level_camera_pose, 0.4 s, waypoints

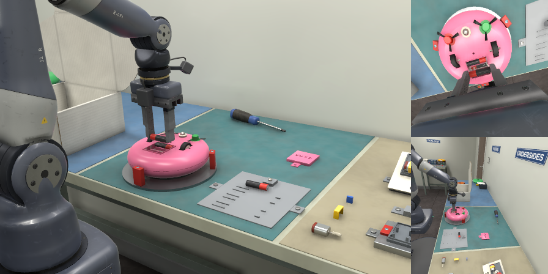R -119 363 964, 0 100 0, 81 0 -59, 49. Base. Camera 464, -2 36 93, 100 5 0
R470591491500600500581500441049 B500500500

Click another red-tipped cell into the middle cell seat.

R470593491500600501581500441039
